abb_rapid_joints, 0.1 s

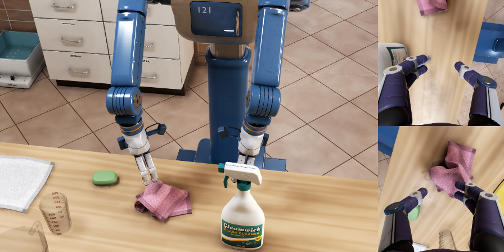R joints 125 -9 75 18 -47 -37, 641 -124 93, 3 14 -99, 84 53 10, 54, tips 0 -36 145, 12 35 147, -12 35 147. L joints 131 -7 82 22 -47 -6, 617 129 116, 2 -21 -98, -100 -6 0, 54, tips 0 36 146, 12 -35 147, -12 -36 147. Torso joints 778. Camera 1586 227 1113, -73 -17 -66, -19 98 -5
T_ROB_R: MoveAbsJ [125.1,-9.1,74.9,17.6,-47.1,-36.8], vmax, fine, tool0;
T_ROB_R: g_MoveTo 53.8;
T_ROB_R: Set_thumb [0.0,-35.9,145.3];
T_ROB_R: Set_index [11.5,35.0,146.5];
T_ROB_R: Set_middle [-11.5,34.9,146.5];
T_ROB_L: MoveAbsJ [130.6,-6.9,82.1,22.2,-47.3,-6.1], vmax, fine, tool0;
T_ROB_L: g_MoveTo 54.3;
T_ROB_L: Set_thumb [0.0,36.2,145.9];
T_ROB_L: Set_index [11.5,-34.9,146.5];
T_ROB_L: Set_middle [-11.5,-35.5,146.7];
Set_torso [777.5];

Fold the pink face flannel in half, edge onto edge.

T_ROB_R: MoveAbsJ [125.3,-8.3,76.2,18.0,-45.6,-28.3], vmax, fine, tool0;
T_ROB_R: g_MoveTo 54.3;
T_ROB_R: Set_thumb [0.0,-36.0,145.2];
T_ROB_R: Set_index [11.5,35.1,146.4];
T_ROB_R: Set_middle [-11.5,34.2,146.3];
T_ROB_L: MoveAbsJ [130.5,-6.9,82.0,22.2,-47.3,-6.1], vmax, fine, tool0;
T_ROB_L: g_MoveTo 54.7;
T_ROB_L: Set_thumb [0.0,36.2,146.0];
T_ROB_L: Set_middle [-11.5,-35.1,146.5];
